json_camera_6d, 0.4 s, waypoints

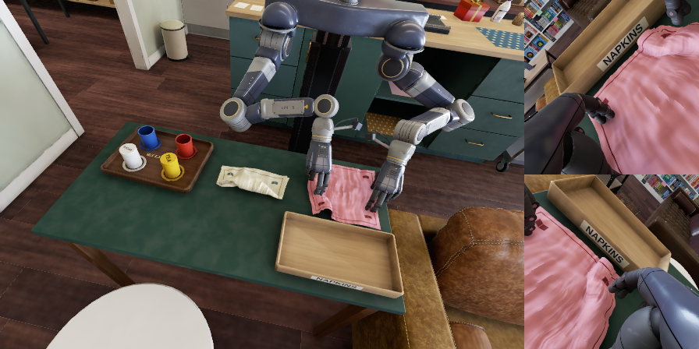R 185 16 812, -8 62 78, -5 78 -63, 86, tips 15 -4 125, 24 97 126, 6 98 126, -10 40 66, -21 39 59. L 376 76 829, -8 65 76, 38 -68 62, 85, tips 15 3 125, 24 -97 126, 6 -98 126, -10 -40 66, -21 -39 60. Base. Camera 670, 8 -64 -77
{"right": {"position": [0.185, 0.016, 0.812], "rotation": [0.996, 0.084, 0.029, -0.047, 0.778, -0.627], "gripper": 0.086, "thumb": [0.015, -0.004, 0.125], "index": [0.024, 0.097, 0.126], "middle": [0.006, 0.098, 0.126], "ring": [-0.010, 0.040, 0.066], "little": [-0.021, 0.039, 0.059]}, "left": {"position": [0.376, 0.076, 0.829], "rotation": [-0.921, -0.339, 0.195, 0.383, -0.684, 0.621], "gripper": 0.085, "thumb": [0.015, 0.003, 0.125], "index": [0.024, -0.097, 0.126], "middle": [0.006, -0.098, 0.126], "ring": [-0.010, -0.040, 0.066], "little": [-0.021, -0.039, 0.060]}, "base": [0.000, 0.000, 0.000]}

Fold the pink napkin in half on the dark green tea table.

{"right": {"position": [0.188, 0.012, 0.816], "rotation": [0.995, 0.099, 0.011, -0.068, 0.756, -0.651], "gripper": 0.086, "thumb": [0.015, -0.004, 0.125], "index": [0.024, 0.098, 0.125], "middle": [0.006, 0.098, 0.126], "ring": [-0.010, 0.041, 0.066], "little": [-0.022, 0.039, 0.059]}, "left": {"position": [0.376, 0.078, 0.832], "rotation": [-0.920, -0.340, 0.195, 0.384, -0.686, 0.618], "gripper": 0.060, "thumb": [0.016, -0.012, 0.127], "index": [0.024, -0.089, 0.127], "middle": [0.006, -0.087, 0.125], "ring": [-0.010, -0.040, 0.061], "little": [-0.020, -0.039, 0.056]}, "base": [0.000, 0.000, 0.000]}
